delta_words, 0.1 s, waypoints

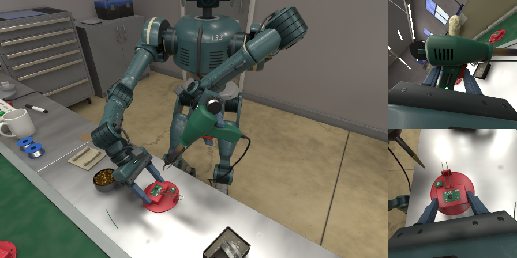R -120 539 428, 56 80 -23, -38 0 -92, 67. L 50 338 446, 18 2 -98, -41 91 -5, 51. Base. Camera 1310, 0 59 80, 100 0 0

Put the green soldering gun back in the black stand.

R right 0 tipaway 0 close 2 L right 18 up 94 near 6 tipaway 3 ccw 4 tipleft 5 close 9 B501501500
